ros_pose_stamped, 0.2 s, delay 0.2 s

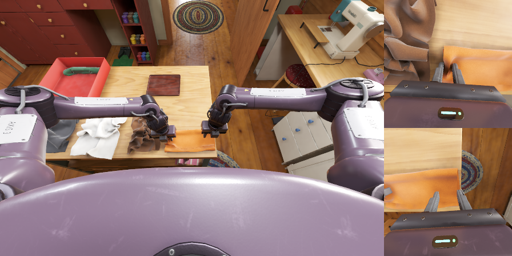R 390 -92 58, 5 7 -100, 4 -100 -7, 44. L 388 127 15, 6 -7 -100, 4 -100 7, 22. Base. Head 0 63. Camera 97 0 698, 46 0 -89, 0 -100 0
right_pose: {position: {x: 0.3903, y: -0.0921, z: 0.0575}, orientation: {x: -0.999, y: -0.019, z: -0.024, w: 0.034}}
right_gripper: {position: 0.0437}
left_pose: {position: {x: 0.3881, y: 0.1266, z: 0.0147}, orientation: {x: 0.999, y: 0.019, z: 0.027, w: 0.035}}
left_gripper: {position: 0.0216}
base: {forward: 0.0000, left: 0.0000, turn_left: 0.000}
head: {pan: -0.001, tilt: 1.100}

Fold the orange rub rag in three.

right_pose: {position: {x: 0.3906, y: -0.0921, z: 0.0577}, orientation: {x: -0.999, y: -0.020, z: -0.023, w: 0.034}}
left_pose: {position: {x: 0.3880, y: 0.1314, z: 0.0140}, orientation: {x: 0.999, y: 0.019, z: 0.024, w: 0.032}}
left_gripper: {position: 0.0097}
base: {forward: 0.0000, left: -0.0001, turn_left: 0.000}
head: {pan: 0.000, tilt: 1.099}
